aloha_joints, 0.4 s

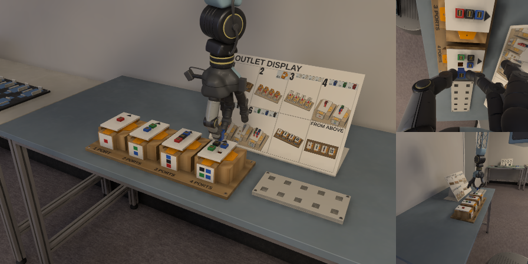R joints 31 63 3 112 -14 3 -29, 555 -259 150, 5 1 -100, 97 23 5, 15, tips 0 -21 175, 30 95 176, 0 17 177, -30 95 176. Torso joints 853. Camera -120 -791 577, 66 60 -46, 68 -74 1
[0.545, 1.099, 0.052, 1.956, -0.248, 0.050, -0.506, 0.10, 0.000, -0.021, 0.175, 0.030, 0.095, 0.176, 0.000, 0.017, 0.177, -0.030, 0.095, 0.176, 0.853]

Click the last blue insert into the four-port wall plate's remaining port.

[0.543, 1.118, 0.051, 1.942, -0.245, 0.048, -0.503, 0.00, 0.000, -0.012, 0.172, 0.030, 0.094, 0.176, 0.000, 0.003, 0.172, -0.030, 0.094, 0.176, 0.853]
